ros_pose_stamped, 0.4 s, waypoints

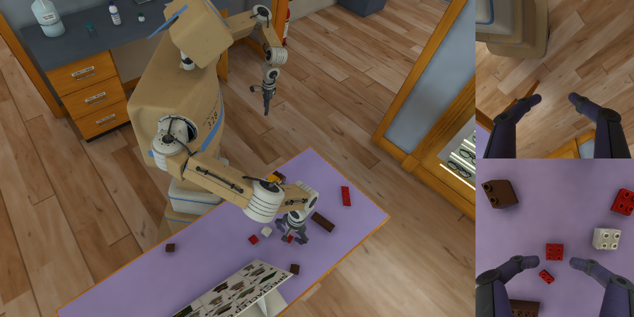R 435 -285 748, 0 0 -100, -88 48 0, 43, tips 0 -30 130, 0 29 130. L 280 344 807, 0 0 -100, -13 99 0, 43, tips 0 31 146, 0 -29 147. Base. Camera 279 -765 1861, -7 59 -80, 99 14 2
right_pose: {position: {x: 0.4349, y: -0.2848, z: 0.7483}, orientation: {x: 0.512, y: -0.859, z: 0.002, w: 0.001}}
right_gripper: {position: 0.0425}
right_thumb: {thumb_x: 0.0000, thumb_y: -0.0302, thumb_z: 0.1301}
right_index: {index_x: 0.0000, index_y: 0.0290, index_z: 0.1304}
left_pose: {position: {x: 0.2798, y: 0.3435, z: 0.8068}, orientation: {x: -0.063, y: 0.998, z: -0.002, w: 0.001}}
left_gripper: {position: 0.0433}
left_thumb: {thumb_x: 0.0000, thumb_y: 0.0305, thumb_z: 0.1460}
left_index: {index_x: 0.0000, index_y: -0.0294, index_z: 0.1467}
base: {forward: 0.0000, left: 0.0000, turn_left: 0.000}

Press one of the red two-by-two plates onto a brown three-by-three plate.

right_pose: {position: {x: 0.4354, y: -0.2852, z: 0.7214}, orientation: {x: 0.512, y: -0.859, z: 0.002, w: 0.000}}
right_gripper: {position: 0.0428}
right_thumb: {thumb_x: 0.0000, thumb_y: -0.0303, thumb_z: 0.1301}
right_index: {index_x: 0.0000, index_y: 0.0293, index_z: 0.1305}
left_gripper: {position: 0.0440}
left_thumb: {thumb_x: 0.0000, thumb_y: 0.0310, thumb_z: 0.1457}
left_index: {index_x: 0.0000, index_y: -0.0298, index_z: 0.1467}
